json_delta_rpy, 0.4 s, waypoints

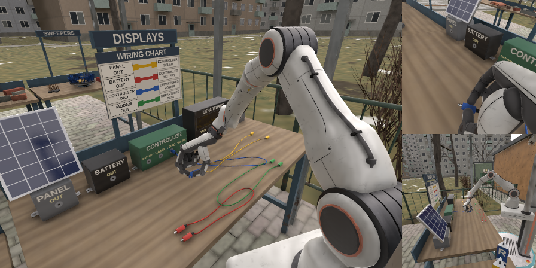R 598 152 48, -38 21 -90, 49 87 0, 0, tips 25 52 154, 26 82 156, 9 64 89, -14 61 80, -31 59 73. Base. Camera -86 323 594, 85 -27 -44, -30 -95 -1

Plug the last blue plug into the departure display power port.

{"arm": {"position": {"x": 0.8, "y": -1.1, "z": -0.3}, "rotation": {"roll": 0.1, "pitch": 0.0, "yaw": 0.0}, "thumb": {"thumb_x": 0.4, "thumb_y": 3.2, "thumb_z": -1.2}, "index": {"index_x": 0.5, "index_y": -2.9, "index_z": -1.2}, "middle": {"middle_x": 0.1, "middle_y": -0.5, "middle_z": 0.2}, "ring": {"ring_x": -0.2, "ring_y": 0.5, "ring_z": -0.3}, "little": {"little_x": 0.7, "little_y": -0.3, "little_z": 0.5}}, "base": {"forward": 26.6, "left": -48.9, "turn_left": 0.0}}
